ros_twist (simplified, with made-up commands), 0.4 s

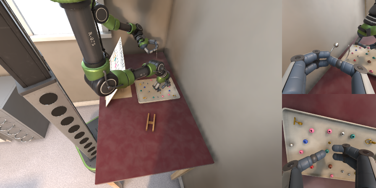R 476 -214 40, 0 0 -100, -98 21 0, 14, tips 0 -16 129, 12 15 131, -12 15 131. L 617 0 196, 35 -93 -14, -85 -25 -47, 0, tips 0 3 128, 12 -6 131, -12 -6 131. Base. Camera -38 -600 732, 42 49 -77, 78 -63 2

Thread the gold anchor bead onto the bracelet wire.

right_twist: {linear: {x: 0.000, y: 0.001, z: -0.018}, angular: {x: 0.00, y: 0.00, z: 0.06}}
right_gripper: {position: 0.014}
right_thumb: {thumb_x: 0.000, thumb_y: 0.000, thumb_z: 0.000}
right_index: {index_x: 0.000, index_y: 0.000, index_z: 0.000}
right_middle: {middle_x: 0.000, middle_y: 0.000, middle_z: 0.000}
left_twist: {linear: {x: 0.000, y: 0.000, z: 0.000}, angular: {x: 0.00, y: 0.00, z: 0.00}}
left_gripper: {position: 0.000}
left_thumb: {thumb_x: 0.000, thumb_y: 0.000, thumb_z: 0.000}
left_index: {index_x: 0.000, index_y: 0.000, index_z: 0.000}
left_middle: {middle_x: 0.000, middle_y: 0.000, middle_z: 0.000}
cmd_vel: {linear: {x: 0.000, y: 0.000}, angular: {z: 0.000}}
